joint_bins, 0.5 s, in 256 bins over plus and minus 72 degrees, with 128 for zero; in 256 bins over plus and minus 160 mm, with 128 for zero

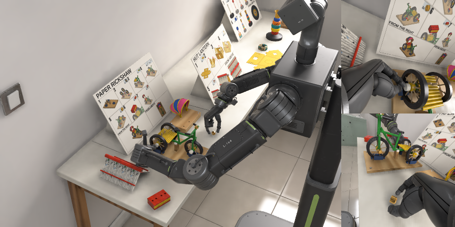R joints 25 47 -59 105 71 -41 3, 392 -83 795, -31 32 -90, 73 68 -1, 16, tips 13 19 105, 13 59 106, 6 37 62, -9 33 55, -18 33 50. L joints 37 43 -52 69 107 -48 30, 548 179 835, -24 -89 -39, -85 0 53, 0, tips 9 -39 102, 18 -40 105, 5 -37 58, -8 -35 51, -18 -34 46. Torso joints 761. Base. Camera -133 1268 1984, 39 -70 -60, -88 -48 0

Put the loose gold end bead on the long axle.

124 121 136 105 175 117 95 52 128 128 128 128 128 128 128 128 128 128 128 128 128 128 128 128 128 128 128 128 128 128 0 128 128 128 128 128 128 128 128 128 128 128 128 128 128 128 128 128 128 128
